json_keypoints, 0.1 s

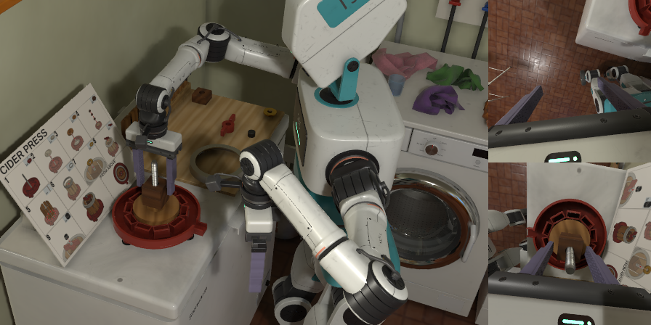R 490 -28 147, 0 0 -100, 92 -40 0, 74. L 270 340 259, 0 0 -100, 0 -100 0, 128. Base. Camera 377 1271 1243, -6 -78 -62, -100 5 5
{"right": {"points": [489.9, -27.8, 267.3, 447.4, -9.0, 147.2, 533.5, -46.3, 147.5]}, "left": {"points": [269.8, 339.8, 378.8, 270.0, 265.7, 258.9, 269.8, 413.7, 258.8]}, "base": [0.0, 0.0, 0.000]}

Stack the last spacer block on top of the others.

{"right": {"points": [486.8, -35.0, 281.5, 444.5, -16.3, 161.2, 530.6, -53.5, 161.7]}}
